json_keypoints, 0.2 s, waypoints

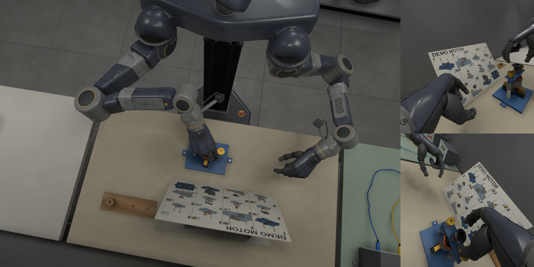R 380 11 1052, 1 3 -100, 82 58 2, 54, tips 15 12 125, 24 81 125, 7 81 126, -10 40 66, -22 39 59. L 390 281 1011, 5 -62 -78, -89 33 -32, 23, tips 15 -21 124, 15 -73 126, 7 -43 74, -10 -40 66, -21 -39 59. Base. Camera 603 33 2010, -27 -6 -96, -18 98 -1
{"right": {"points": [378.9, 7.8, 1172.3, 349.5, -10.3, 1051.5, 409.9, 32.6, 1053.1], "thumb": [14.9, 12.1, 124.5], "index": [24.1, 81.0, 125.4], "middle": [6.6, 81.4, 125.5], "ring": [-10.0, 40.4, 65.6], "little": [-21.6, 39.1, 59.3]}, "left": {"points": [383.4, 355.3, 1105.4, 370.7, 288.3, 1004.4, 408.4, 274.0, 1018.1], "thumb": [14.7, -20.8, 124.4], "index": [14.7, -73.5, 125.6], "middle": [6.5, -43.4, 74.0], "ring": [-9.6, -40.1, 66.0], "little": [-21.0, -39.4, 59.1]}, "base": [0.0, 0.0, 0.000]}

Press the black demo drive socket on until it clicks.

{"right": {"points": [379.3, 8.6, 1177.6, 349.5, -9.6, 1056.9, 410.2, 33.4, 1058.4], "thumb": [15.0, 12.2, 124.5], "index": [24.1, 81.2, 125.4], "middle": [6.5, 81.5, 125.5], "ring": [-10.0, 40.6, 65.3], "little": [-21.3, 39.1, 59.3]}, "left": {"points": [383.3, 355.0, 1105.5, 370.7, 288.1, 1004.5, 408.3, 273.9, 1018.1], "thumb": [14.6, -21.0, 124.4], "index": [14.8, -73.4, 125.3], "middle": [6.5, -43.6, 73.5], "ring": [-9.7, -40.1, 66.1], "little": [-21.4, -39.5, 58.4]}}
